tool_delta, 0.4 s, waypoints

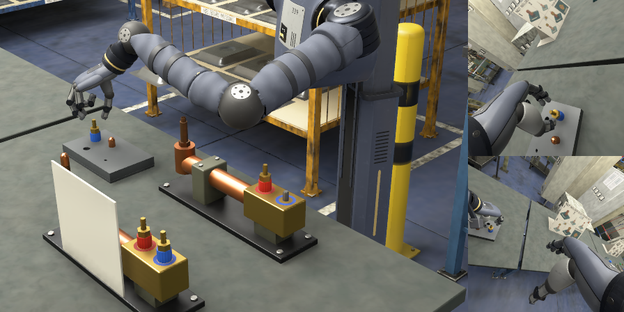R -274 488 1925, 0 100 0, -94 0 -34, 96, tips 15 -12 123, 21 106 124, 4 106 125, -13 107 122, -28 104 102. L -338 727 1648, -5 100 0, 100 5 -5, 35, tips 15 -22 124, 24 -72 125, 7 -72 125, -10 -40 66, -21 -39 60. Camera 822, -1 46 89, 100 1 0

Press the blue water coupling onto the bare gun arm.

R500500500 L500502545500500500501t500500500r500500500l500500500
